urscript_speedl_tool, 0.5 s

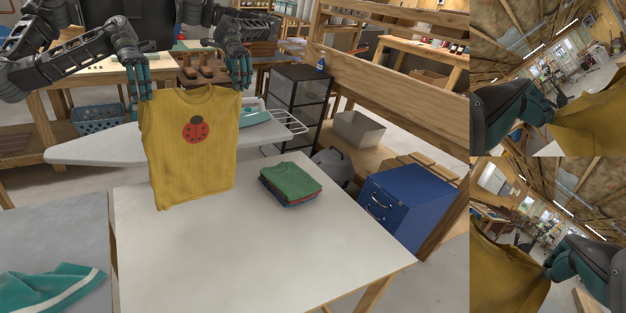R -218 282 670, 22 87 -45, 40 -50 -77, 0, tips 15 41 125, 21 51 126, 5 47 126, -12 47 122. L 24 278 763, 15 86 -48, -26 50 82, 0, tips 15 -39 125, 22 -50 126, 3 -47 126, -13 -47 122. Base. Camera 740, 3 57 82, 100 -5 0

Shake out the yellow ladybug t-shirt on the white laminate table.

speedl(in_tool([0.000, 0.055, -0.095, 0.00, 0.00, 0.00]), a=5) # right
rq_move(255) # right
set_thumb([0.000, 0.000, 0.000]) # right
set_index([0.000, 0.000, 0.000]) # right
set_middle([0.000, 0.000, 0.000]) # right
set_ring([0.000, 0.000, 0.000]) # right
speedl(in_tool([0.001, -0.055, -0.093, 0.00, 0.00, 0.00]), a=5) # left
rq_move(255) # left
set_thumb([0.000, 0.000, 0.000]) # left
set_index([0.000, 0.000, 0.000]) # left
set_middle([0.000, 0.000, 0.000]) # left
set_ring([0.000, 0.000, 0.000]) # left
set_base([0.000, 0.000, 0.000])
